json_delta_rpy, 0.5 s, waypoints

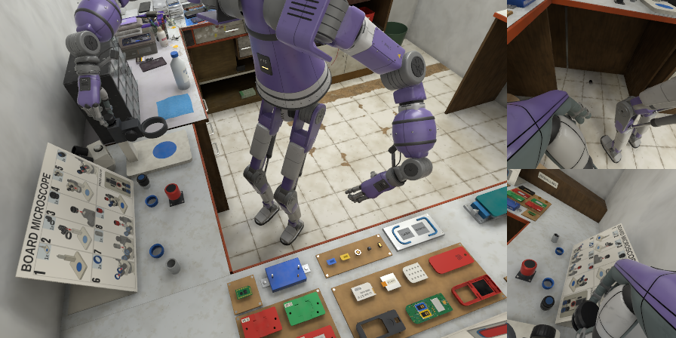R 487 -291 1014, 0 0 -100, 74 67 1, 22, tips 15 20 124, 16 69 125, 7 45 63, -10 42 56. L -31 380 702, -40 -50 -77, -92 25 31, 96, tips 15 12 123, 21 -106 124, 4 -106 125, -13 -107 122. Base. Camera 659 579 1584, -43 -48 -77, -68 73 -8

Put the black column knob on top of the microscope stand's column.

{"right": {"position": {"x": -15.7, "y": -44.7, "z": -4.0}, "rotation": {"roll": -0.1, "pitch": 0.2, "yaw": 3.3}, "grip": 0.07, "thumb": {"thumb_x": 0.9, "thumb_y": 15.4, "thumb_z": -2.9}, "index": {"index_x": 1.8, "index_y": -15.0, "index_z": -4.0}, "middle": {"middle_x": 0.0, "middle_y": 0.1, "middle_z": 0.0}, "ring": {"ring_x": 0.0, "ring_y": 0.0, "ring_z": -0.1}}, "left": {"position": {"x": 0.1, "y": 0.3, "z": 0.0}, "middle": {"middle_x": 0.0, "middle_y": 0.1, "middle_z": 0.0}}, "base": {"forward": 0.1, "left": 0.4, "turn_left": 0.0}}
